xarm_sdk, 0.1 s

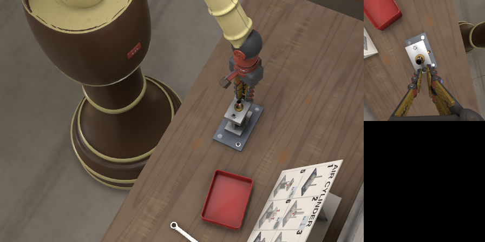R 587 91 141, 1 0 -100, -99 11 -1, 13. Camera 1104 -602 1767, -34 28 -90, 75 66 -8
arm.set_servo_cartesian([587.5, 91.4, 140.8, -179.7, -0.1, -96.3])
arm.set_gripper_position(85)

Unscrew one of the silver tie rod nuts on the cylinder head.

arm.set_servo_cartesian([584.1, 91.1, 141.1, -179.8, -0.1, -66.1])
arm.set_gripper_position(62)
